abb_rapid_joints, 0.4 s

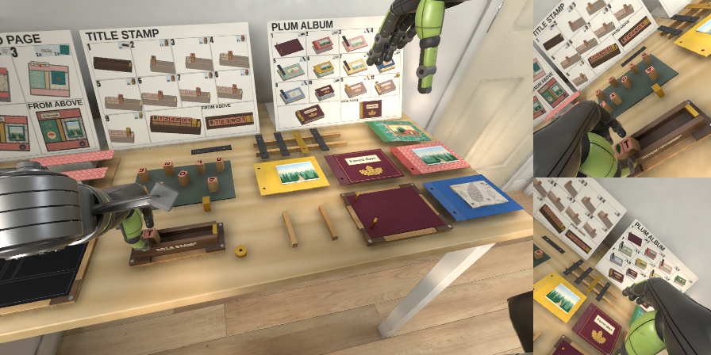R joints 99 59 -43 104 -99 115 -143, 420 -327 278, 0 0 -100, 100 0 0, 96, tips 15 -12 123, 21 106 124, 4 106 125, -13 107 122, -28 104 102. L joints 99 44 -88 136 62 -88 88, 399 103 55, 3 -3 -100, -100 8 -3, 17, tips 15 -24 124, 16 -69 126, 6 -44 72, -10 -41 64, -22 -40 57. Torso joints 262. Base. Camera 101 -24 416, 70 -21 -68, -28 -96 0
T_ROB_R: MoveAbsJ [99.1,59.5,-42.7,104.2,-98.7,115.1,-142.9], vmax, fine, tool0;
T_ROB_R: g_MoveTo 96.0;
T_ROB_R: Set_thumb [14.9,-12.0,123.1];
T_ROB_R: Set_index [21.1,105.6,124.2];
T_ROB_R: Set_middle [3.9,106.3,125.3];
T_ROB_R: Set_ring [-12.5,106.7,121.6];
T_ROB_R: Set_little [-28.1,104.3,102.2];
T_ROB_L: MoveAbsJ [99.1,44.0,-88.3,135.7,61.6,-87.9,88.2], vmax, fine, tool0;
T_ROB_L: g_MoveTo 17.0;
T_ROB_L: Set_thumb [15.2,-24.4,124.1];
T_ROB_L: Set_index [15.7,-69.1,125.5];
T_ROB_L: Set_middle [6.3,-43.7,72.0];
T_ROB_L: Set_ring [-10.1,-40.5,63.9];
T_ROB_L: Set_little [-21.8,-39.6,57.0];
Set_torso [261.8];
Set_base [0.0,0.0,0.0];

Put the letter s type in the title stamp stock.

T_ROB_L: MoveAbsJ [101.7,42.4,-86.1,133.1,65.7,-90.7,88.8], vmax, fine, tool0;
T_ROB_L: g_MoveTo 17.1;
T_ROB_L: Set_thumb [15.4,-23.9,124.2];
T_ROB_L: Set_index [14.7,-69.0,125.5];
T_ROB_L: Set_middle [6.3,-43.8,73.8];
T_ROB_L: Set_ring [-10.1,-40.5,65.1];
T_ROB_L: Set_little [-20.8,-39.6,59.2];
Set_base [0.0,-0.1,0.0];
